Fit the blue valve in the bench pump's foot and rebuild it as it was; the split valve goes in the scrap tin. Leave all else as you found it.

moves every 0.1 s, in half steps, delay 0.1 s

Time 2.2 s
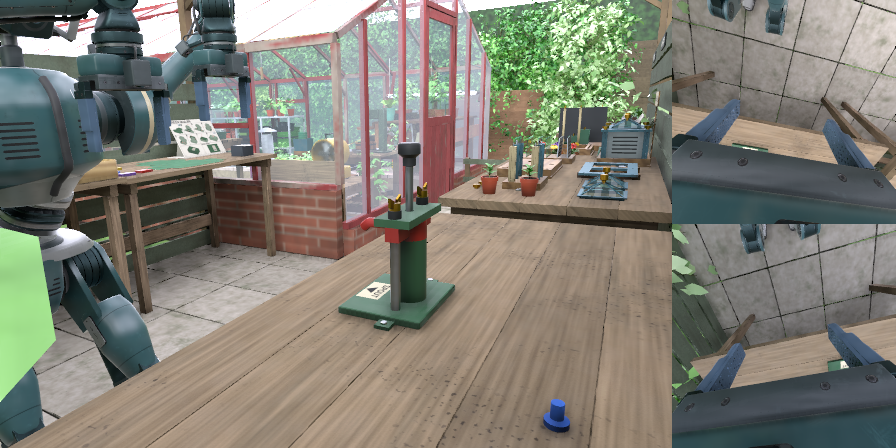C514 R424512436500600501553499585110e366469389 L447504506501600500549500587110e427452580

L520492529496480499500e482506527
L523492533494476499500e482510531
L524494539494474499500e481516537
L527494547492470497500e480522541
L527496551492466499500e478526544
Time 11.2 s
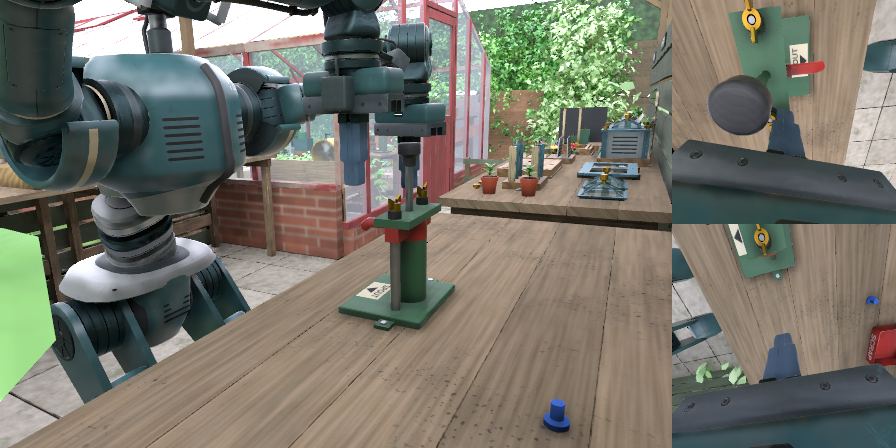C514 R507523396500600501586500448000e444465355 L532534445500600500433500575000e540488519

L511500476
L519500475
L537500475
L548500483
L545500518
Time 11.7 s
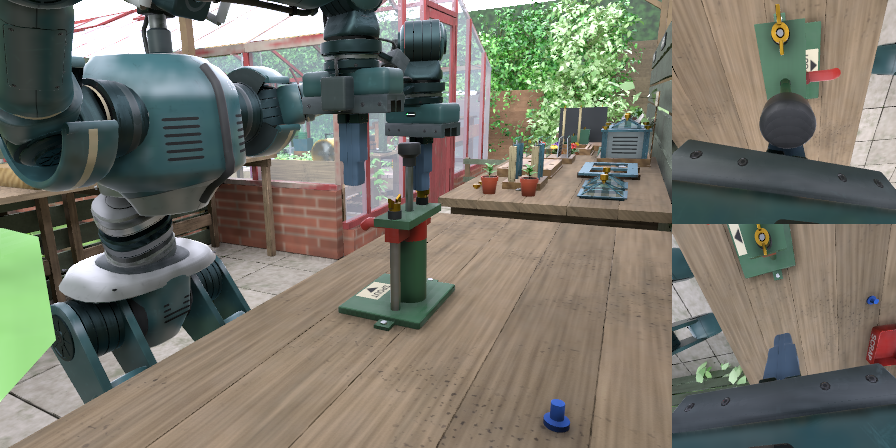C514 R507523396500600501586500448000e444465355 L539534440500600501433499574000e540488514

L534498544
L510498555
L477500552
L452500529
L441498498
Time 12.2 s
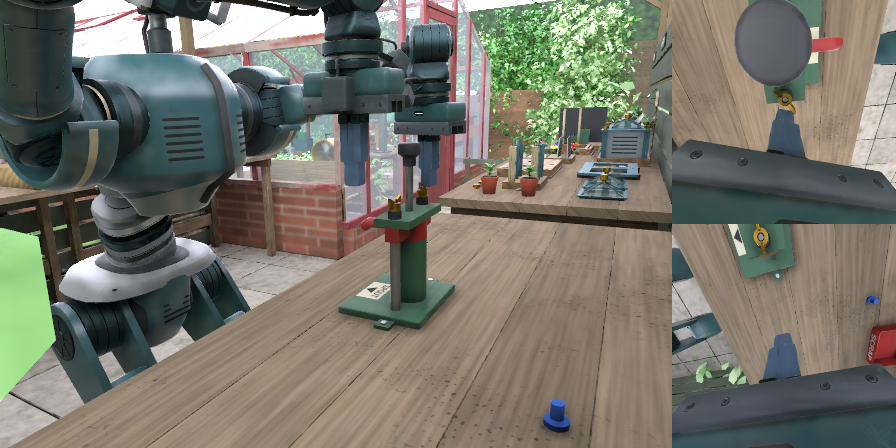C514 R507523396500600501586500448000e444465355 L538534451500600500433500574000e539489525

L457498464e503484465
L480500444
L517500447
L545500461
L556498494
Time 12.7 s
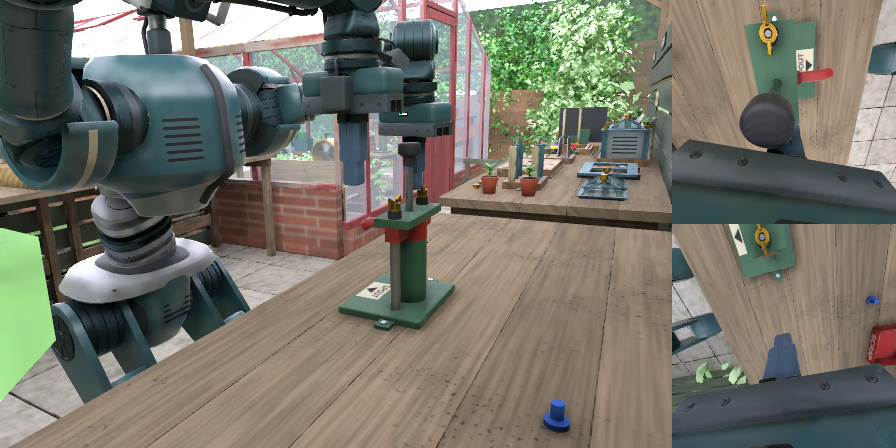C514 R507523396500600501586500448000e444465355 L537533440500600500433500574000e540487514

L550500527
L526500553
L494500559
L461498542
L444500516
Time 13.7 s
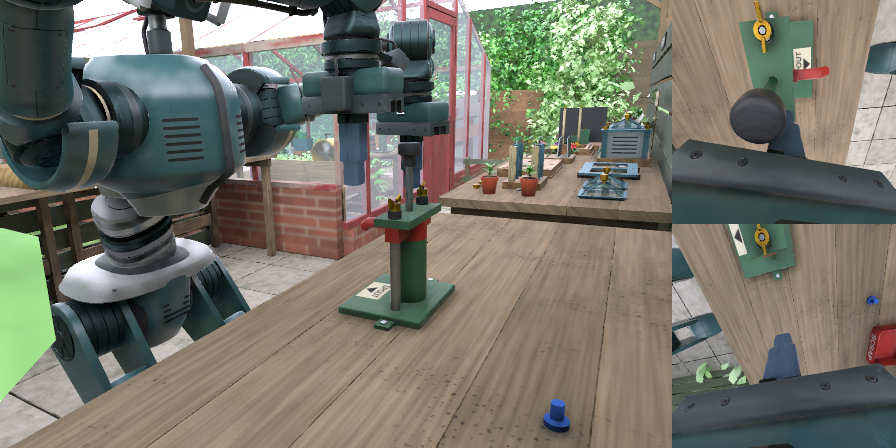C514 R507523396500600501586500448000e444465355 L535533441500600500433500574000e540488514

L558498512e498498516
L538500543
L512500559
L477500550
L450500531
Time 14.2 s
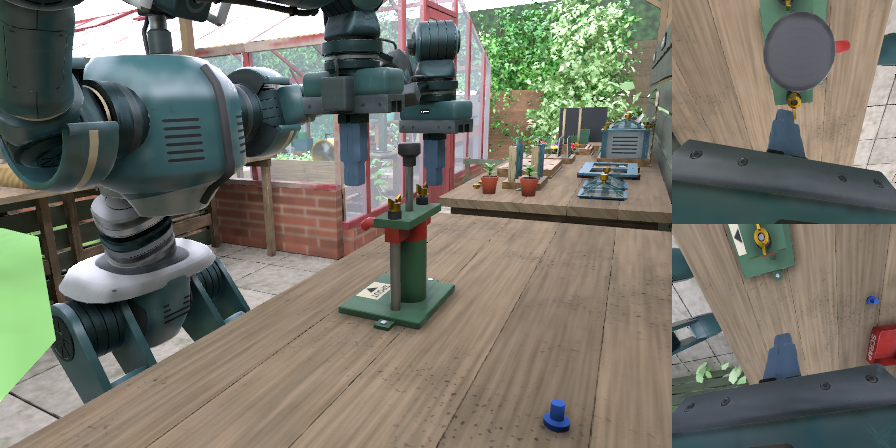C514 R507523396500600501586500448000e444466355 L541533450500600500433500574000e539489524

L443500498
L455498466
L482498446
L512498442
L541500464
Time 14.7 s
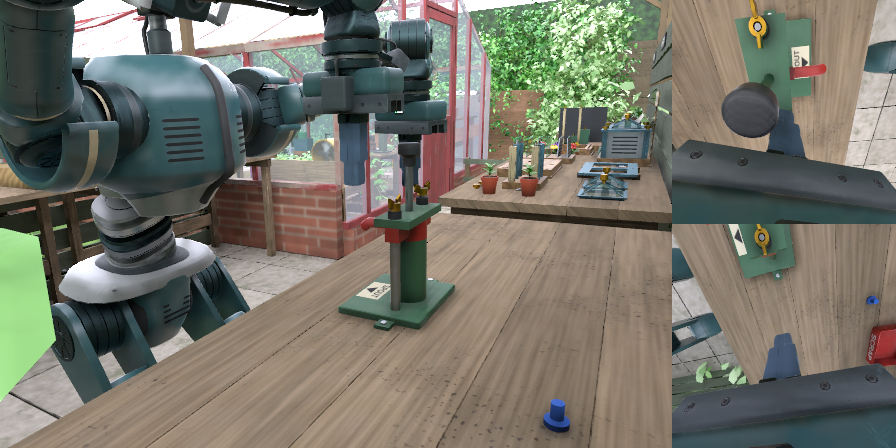C514 R507523396500600501586500448000e444466355 L534532442500600501433500574000e540487515

L557500492
L548500528
L529500550e495500551
L501500550
L479500537
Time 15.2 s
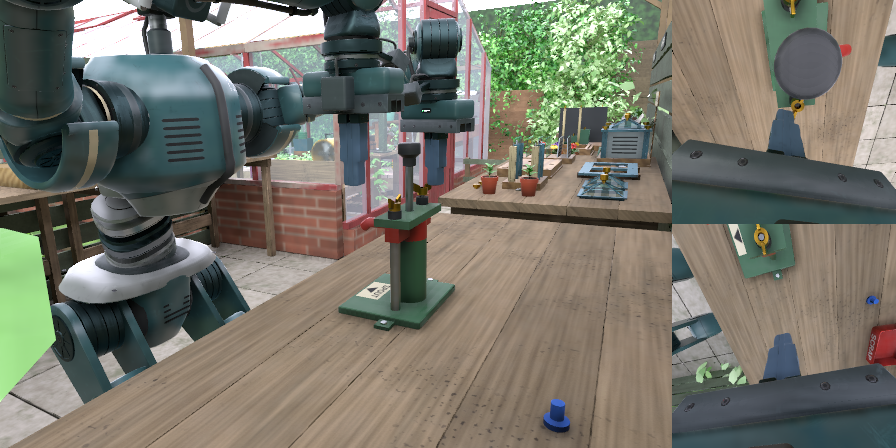C514 R507523396500600501586500448000e444465355 L542532448500600500433500574000e539488522

L473500522
L479500511
L488500504
hold
hold
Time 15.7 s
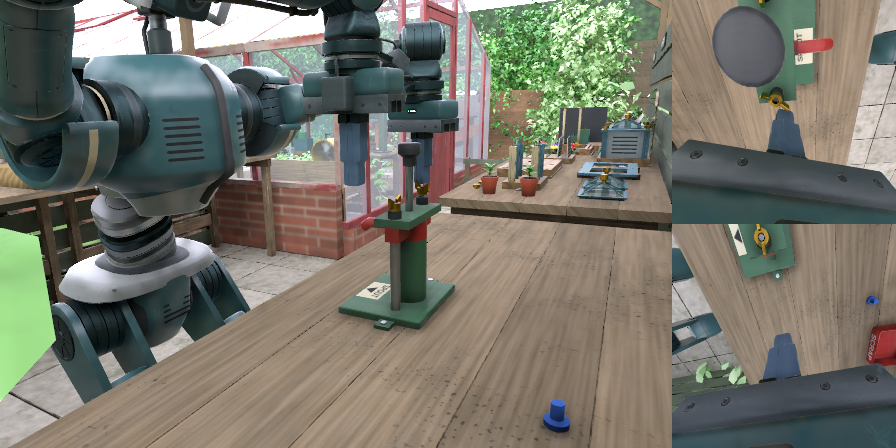C514 R507523396500600501586500448000e444465355 L538532451500600500433500574000e539488525

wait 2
L500492498
L500484498500502500500
L499482496500516500500
L499486496500534500527
L499492494500556500500
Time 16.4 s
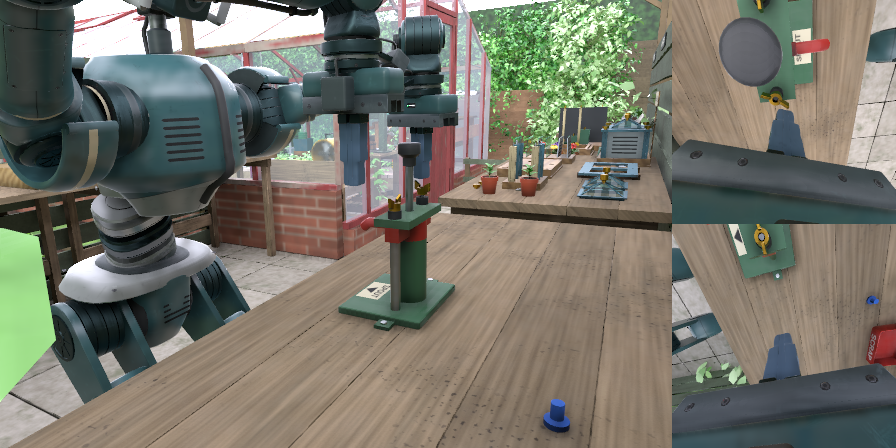C514 R507523396500600501586500448000e444465355 L538530451500600500440500580000e539487524

L499498492500572500500
L501500490500584502500e503502490
L501500490502590502500
L499502490502592500500
L499502490500590500500
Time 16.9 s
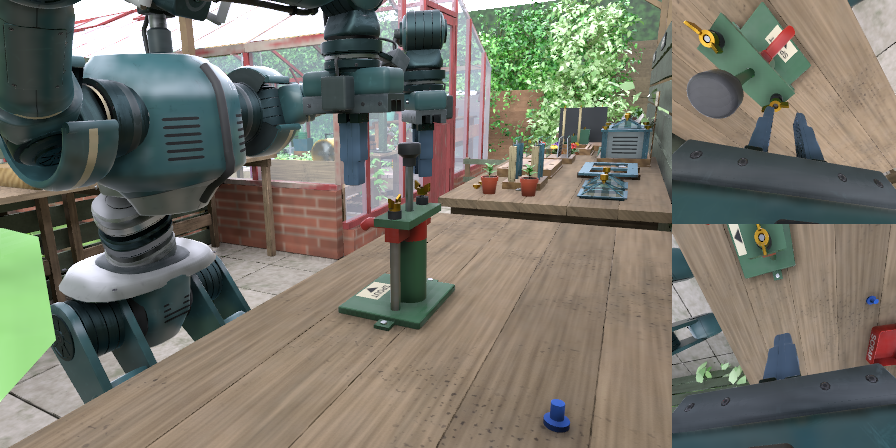C514 R507523396500600501586500448000e444465355 L538529449500600500508500600027e539489521

L499500490500586500500
L499502492500580500500
L501502494500568500500
L501500494500552500500e499496496
L499500496500536500500
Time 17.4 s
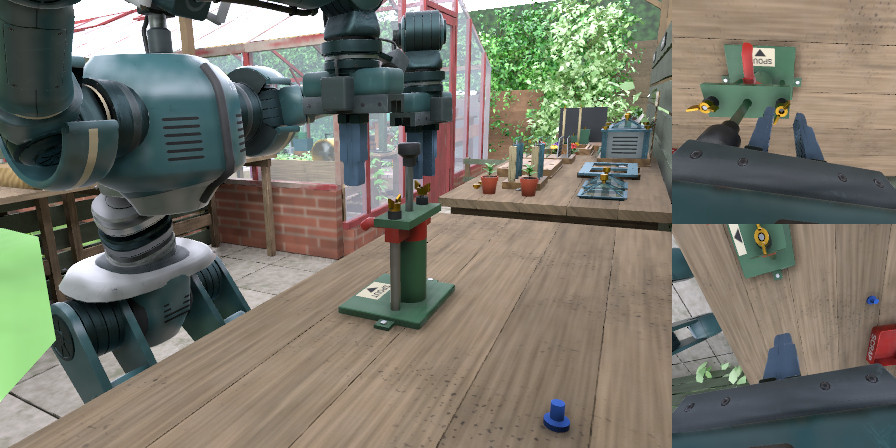C514 R507523396500600501586500448000e444465355 L538529446500600500572500569027e540490519

L498500498500522500500
hold
hold
L500500498500500500500
hold
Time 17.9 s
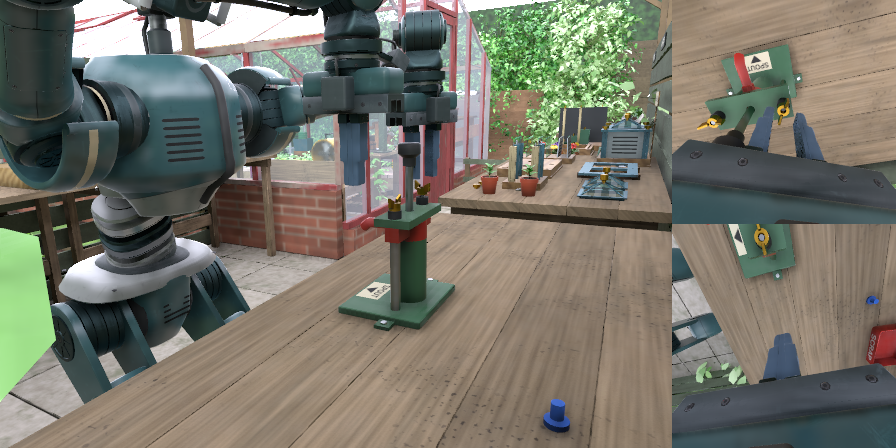C514 R507523396500600501586500448000e444466355 L537529446500600500581500558027e540490519

hold
hold
L500504500500504500500
L502508502500508500500
L502516502500512500500
L500520500500514500500
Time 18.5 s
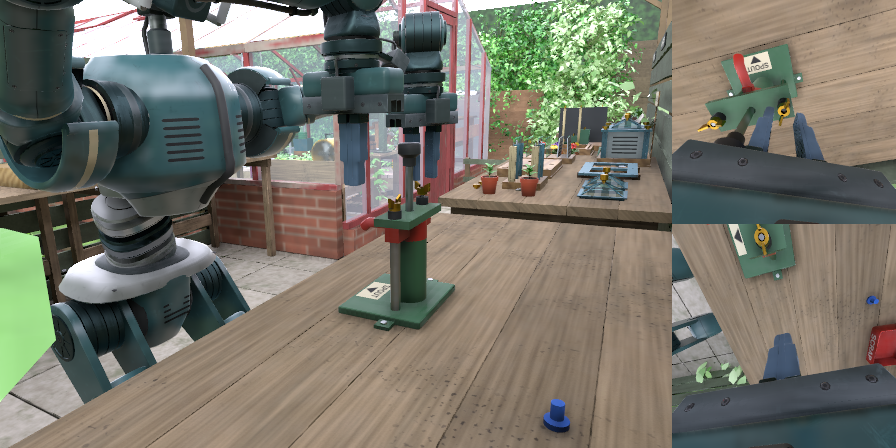C514 R507523396500600501586500448000e444466355 L538531446500600499584500555027e540491519

L500520500
L500516500
hold
L500502500500502500500
L500500500500502500473
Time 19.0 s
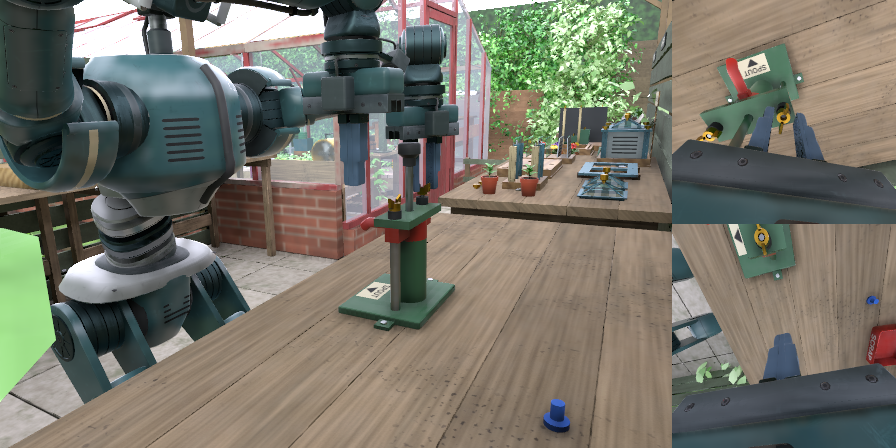C514 R507523396500600501586500448000e444466355 L538534446500600500586500551027e540493519

hold
hold
hold
hold
hold
hold
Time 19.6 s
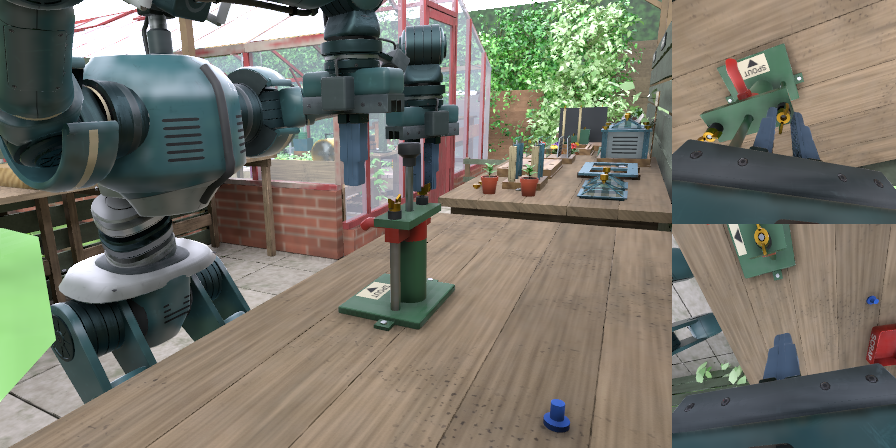C514 R507523396500600501586500448000e444466355 L537535446500600500587500550016e540493519

hold
L502500502500496500500
L502500502500476500500
L502500502500452500500
L502500502500428500500
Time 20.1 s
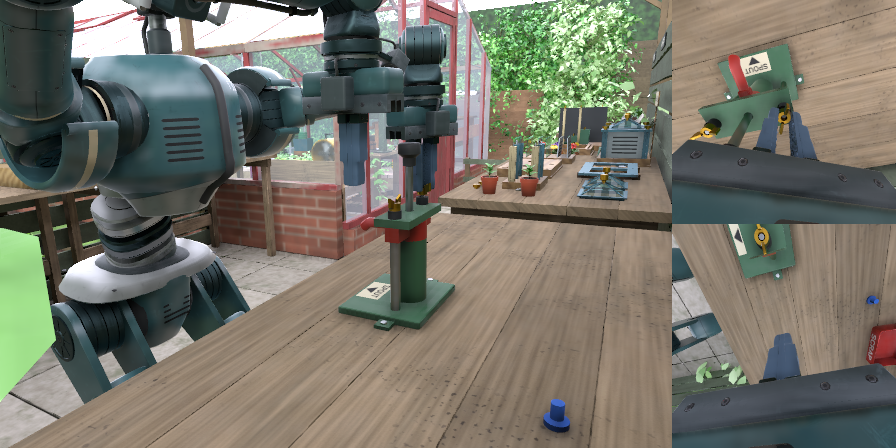C514 R507523396500600501586500448000e444466355 L537534446500600500577500564016e540493519

L502500502500412500500
L502500502500404500500
L502500502500404500500e498488502
L502500502500404500500
L502500502500402498500
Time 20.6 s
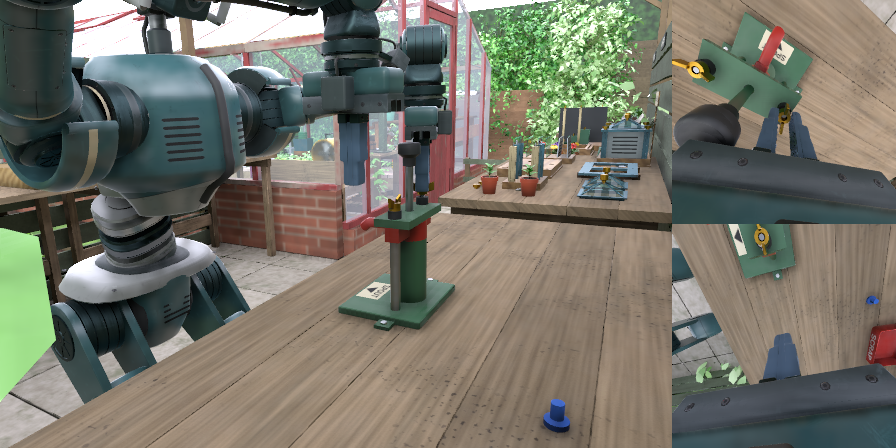C514 R507523396500600501586500448000e444465355 L538534446500600500502500600016e540491519

L502500502500402498500
L502500502500404498500
R500500500 L502500500500404498500
L502500500498402498500e497486506
L502500500498404498500
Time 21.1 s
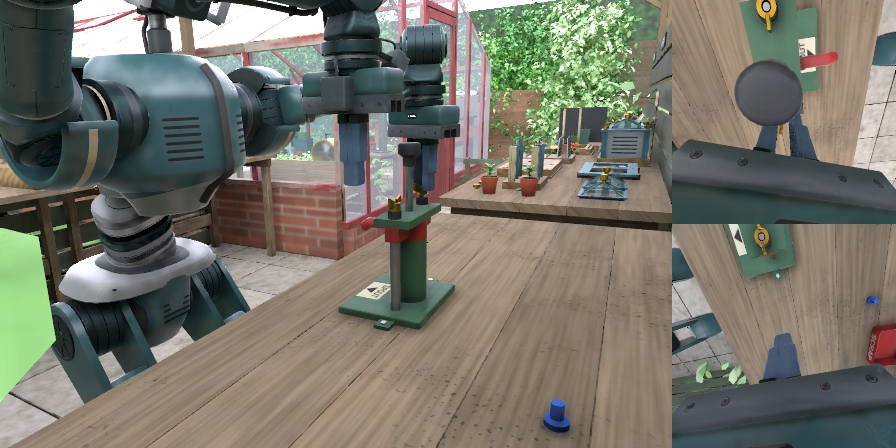C514 R507523396500600501586500448000e444465355 L538534446500600500423500564016e540489519

L502500502500406498500
L502502502500416498500
L502500500500432498500
L502498500500460500500
L502494500
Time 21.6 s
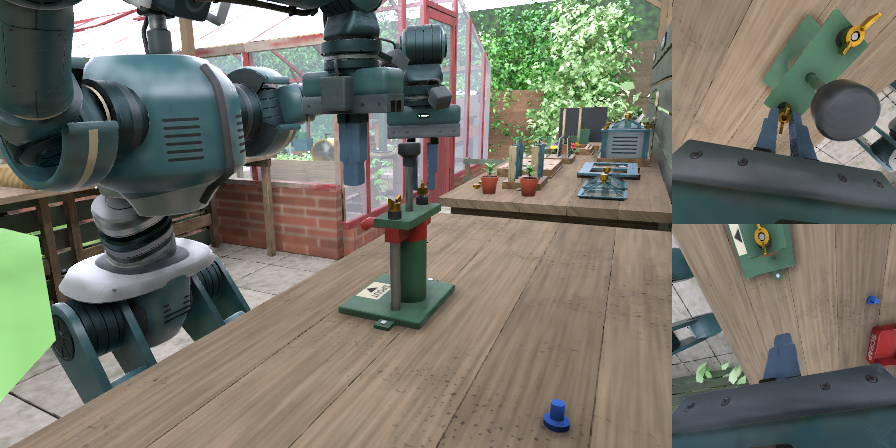C514 R507523396500600501586500448000e444465355 L538534446500600500400500503016e539488520

hold
hold
hold
L502488500
L503478504
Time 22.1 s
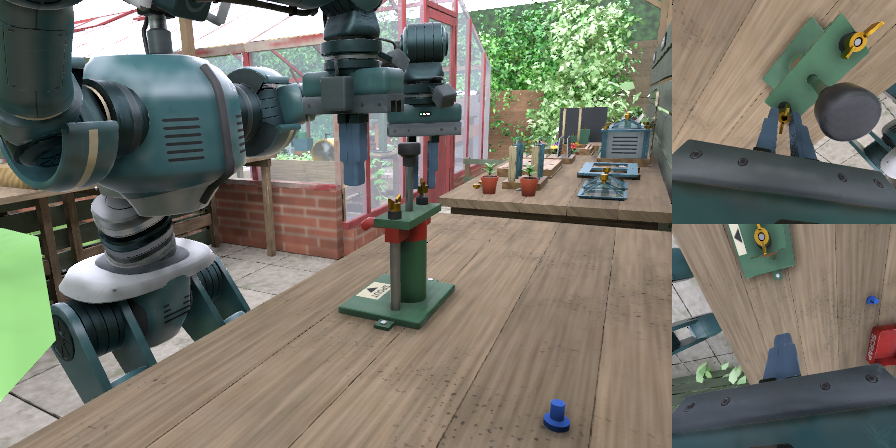C514 R507523396500600501586500448000e444465355 L538533446500600500400500502016e539487520

L506478513500504498500
L512484527500508500500
L521492548500514500500
R500500500500502500500 L530502567500520500500
R503500504500510500500 L531520578502526500500e484516571
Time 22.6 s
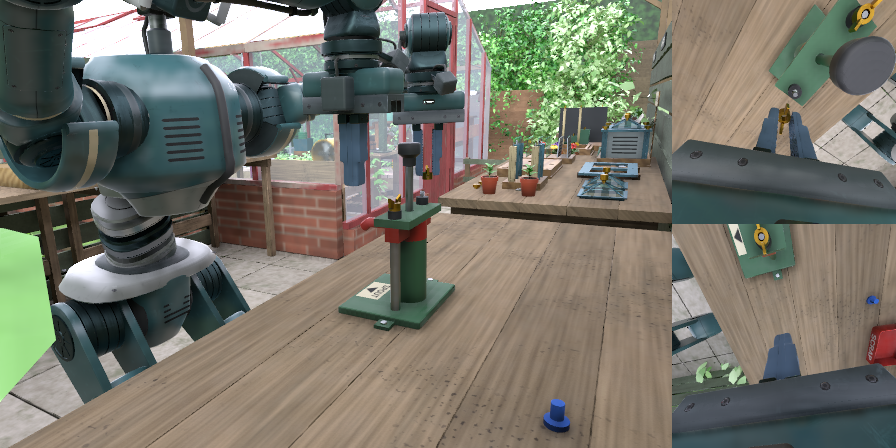C514 R507523396500600501585500448000e444465355 L542530456500600499401501512016e538488529

R505500505500520500500 L529540579502530502500e480524574
R510502511500536500500 L524562571500532502500e478534572
R514502516500554500500 L519578562500532500500e478536560
R517502520500568500500 L515588548500530500500
R517504520500574500500 L511592535500528500500
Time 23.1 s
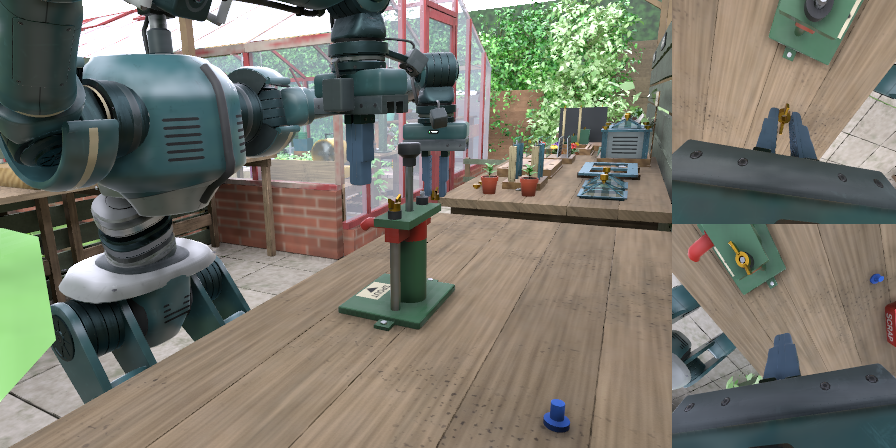C514 R510523399500600501558501419000e447463359 L548547474500600500408500539016e532496546

R519504520500578500500 L505594520500520500500
R519502522498578500500 L501592506500514500500
R519502522500578500500 L500582500500508500500
R519502522500578498500e513478533 L500570498498504500500
R519502522500578500500e513476537 L500554498
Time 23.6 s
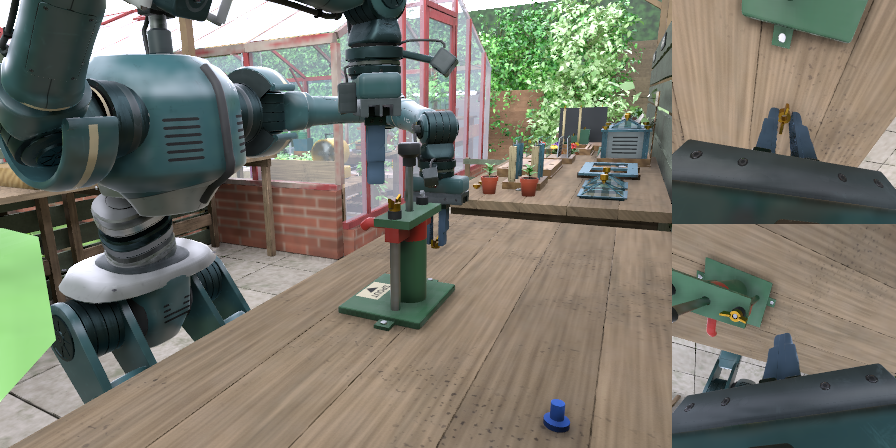C514 R515524405500600501489501401000e451458367 L549571477500600500414500550016e531504548

R519502522500578500500 L500542500
R519504522500580500500 L500528500
R517504522500580500500 L500516498
R517502522500578500500 L500508500
R519502522500578500500 L500502500
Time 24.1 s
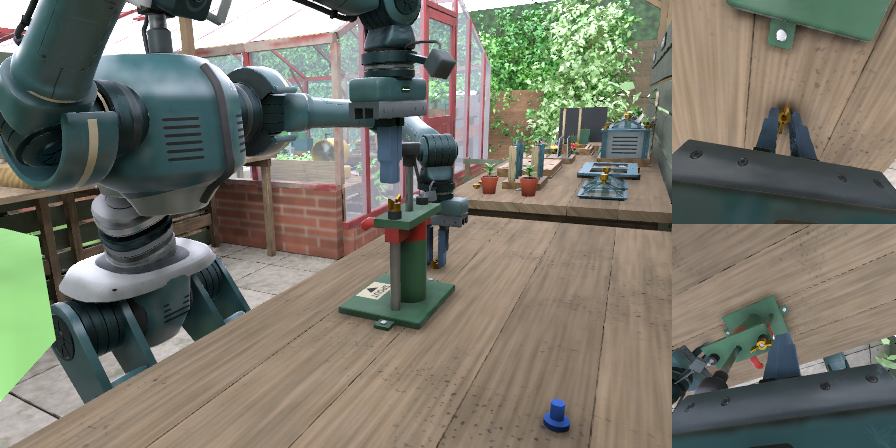C514 R520525411500600501425501434000e456454376 L549577477500600500414500551016e532506547

R519504522500578500500
R519504522500578500500
R519506520500574500500
R519508518498570500500e510490543
R514510516500558500500
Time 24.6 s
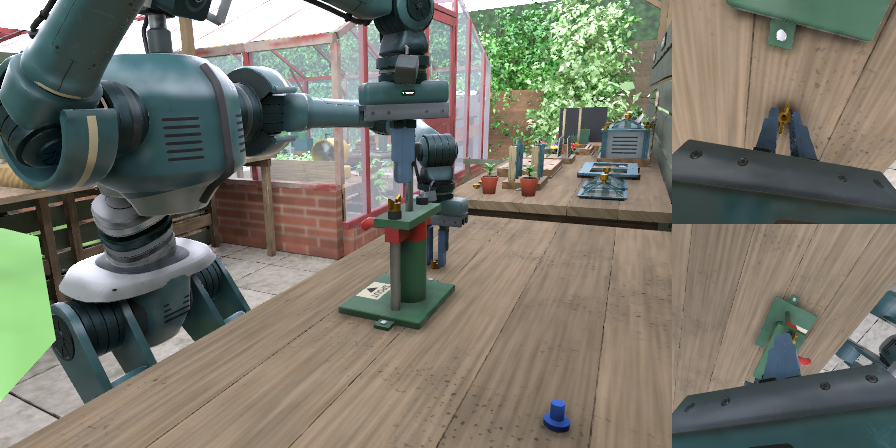C514 R525526416500600501400500499000e459452387 L549577477500600500414500551016e532506547

R510508515500546500500
R507510507500530500500
R505510505500518500500
R502508502
hold
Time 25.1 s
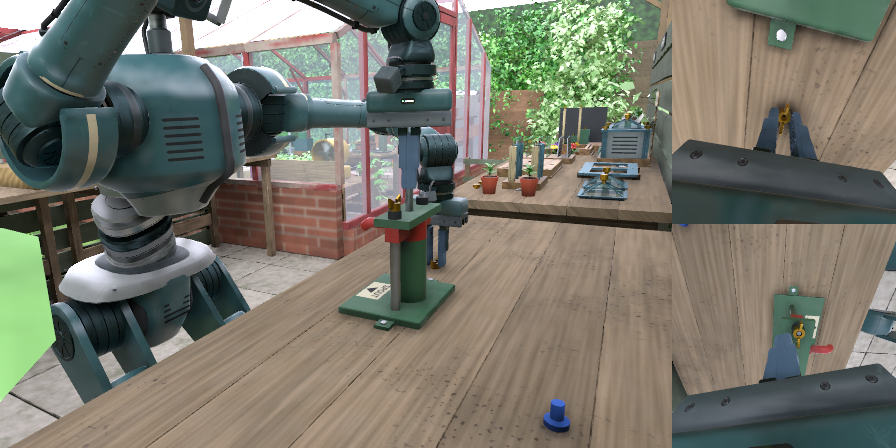C514 R527528419500600501403500525000e461452391 L549577477500600500414500551016e532507547

hold
hold
hold
R500518502 L500502500500500500511
R499532504e509514493 L500500500
R502526512e511516494 L500490498498500500500
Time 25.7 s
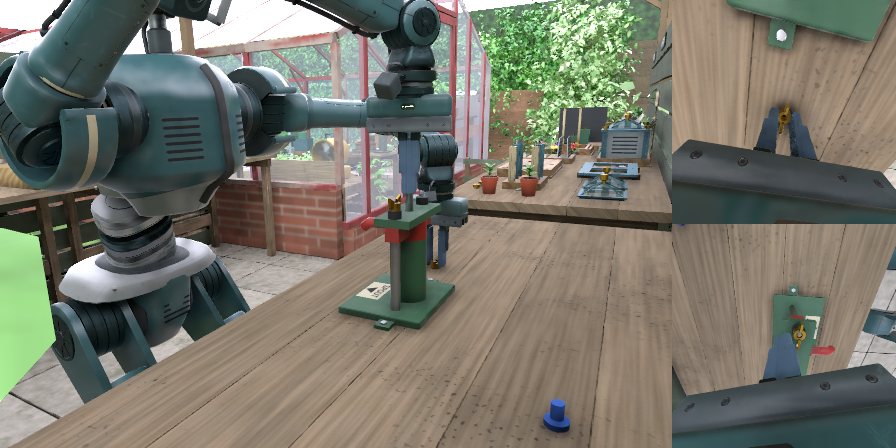C514 R527532419500600501403500524000e462453390 L549578477500600500414500551025e532507547

R504510518e510512501 L497476494494500503500
R503502522e507506507 L491460481478500513500
R499500524e504500512 L487448465459500524540
R490500528e499494510 L481450452444500532540
R479498525 L478460445437500537532
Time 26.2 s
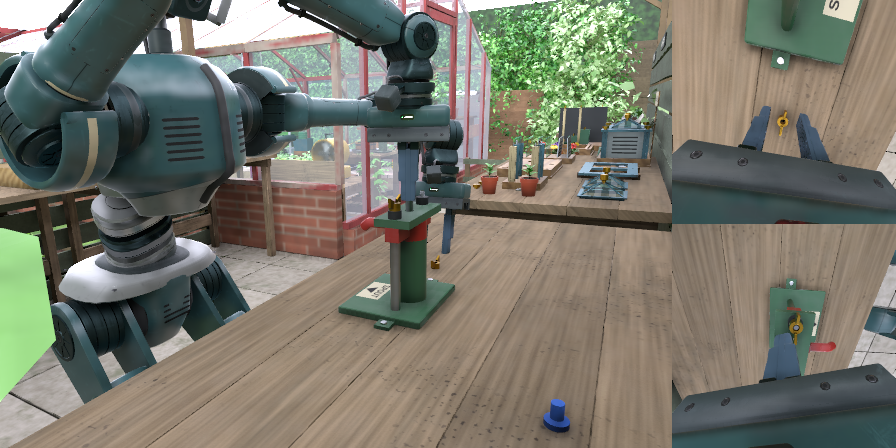C514 R527533424500600500403500524000e464455392 L546567470485595472414501551045e528505553

R465500521 L478464445433498542500
R455498510 L478464445433498542500
R453498484500500500500 L478464445433498540500
R466498456 L480466446433498540500
R492500445 L481472448435500538500e504540485
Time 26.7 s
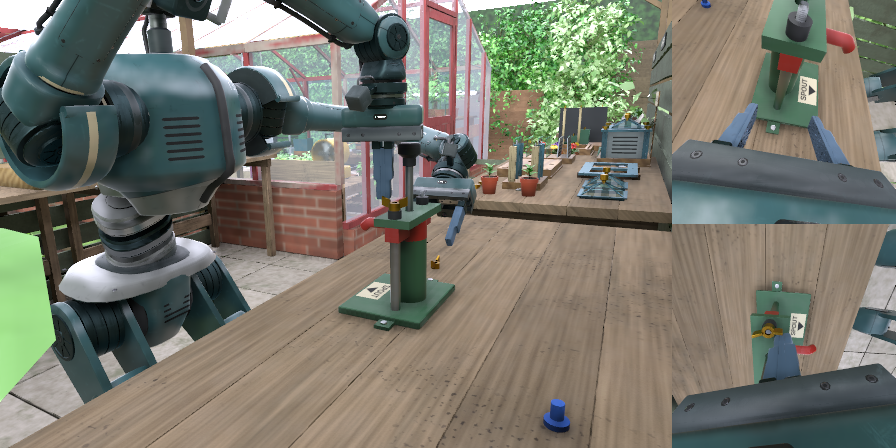C514 R517533423501600501403501524000e457449388 L541558455458550424413500549068e525513557

R523500446 L481476452438500535500
R548500471 L486484462448498530500
R559500502 L490492471459498524500
R545500534 L491498479472500516500
R520500556 L492500487483500510500
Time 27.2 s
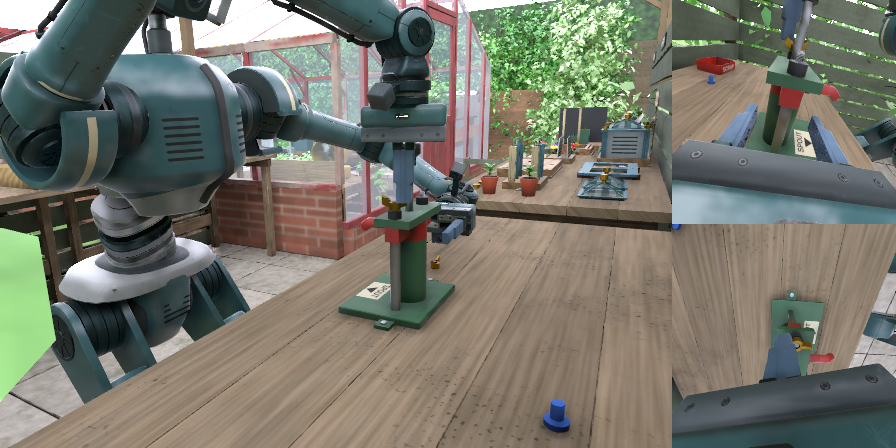C514 R527533419500600500403500524000e463455389 L538555445452504412412500548068e526525551

R486500557
R457500540
R444498506
R448500475
R475500449
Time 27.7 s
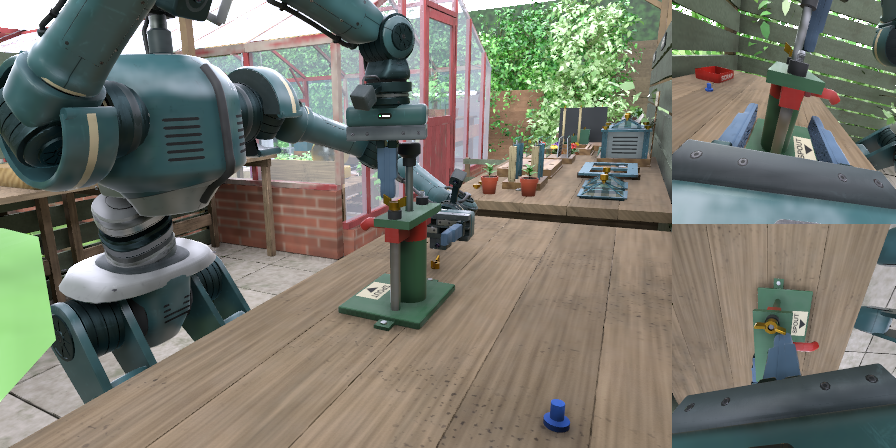C514 R518533425501600500403501524000e458450389 L537555445452500412412500548068e525527550

R504500441
R534500457
R556500482
R557500516
R539500545
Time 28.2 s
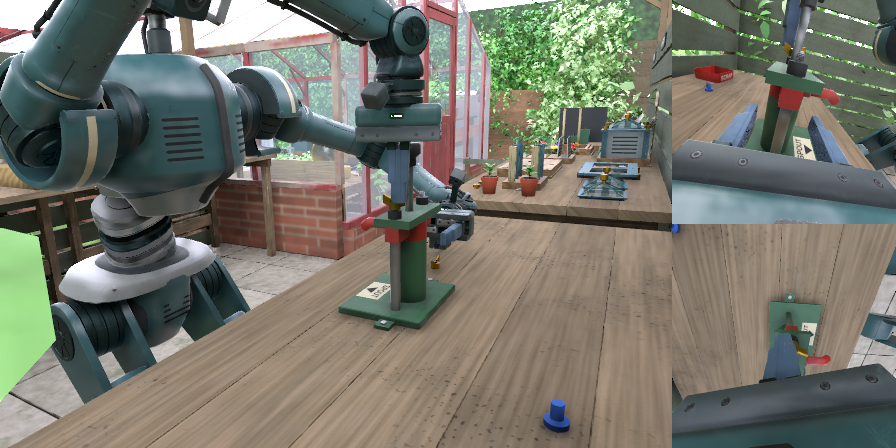C514 R526533418500600501403500524000e462455387 L537555444452500412412500548068e525527550

R502498558
R471498553
R449500525
R443500494
R458500461
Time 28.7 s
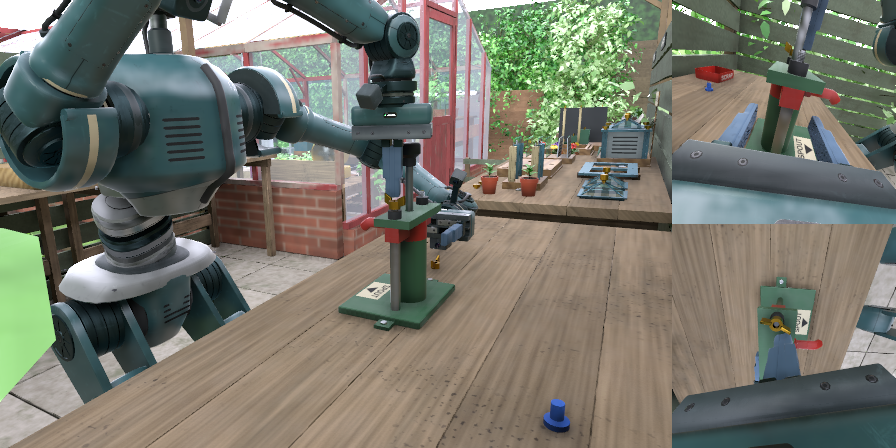C514 R519533426501600500403501524000e459450390 L537555445452500412412500548068e525527550

R486500443
R519500447
R546498465
R556498498
R553500529
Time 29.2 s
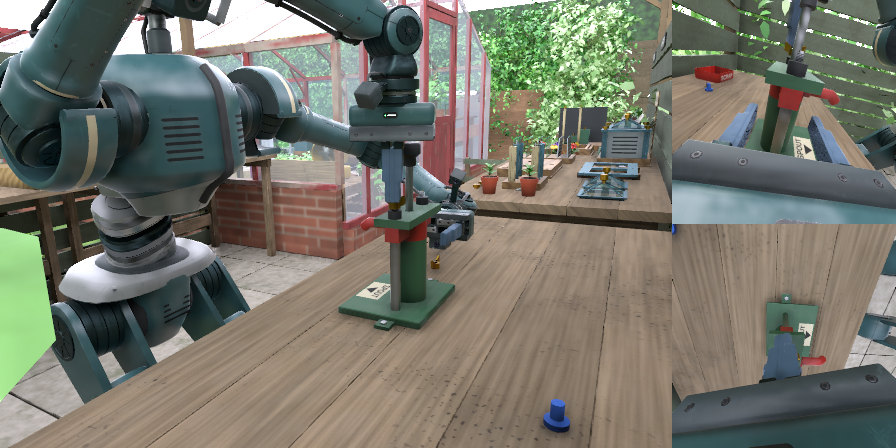C514 R524532417500600501403500524000e460454386 L537555445452500412412500548068e525527550

R522500553
R490500560
R461498540
R445498512
R449500479
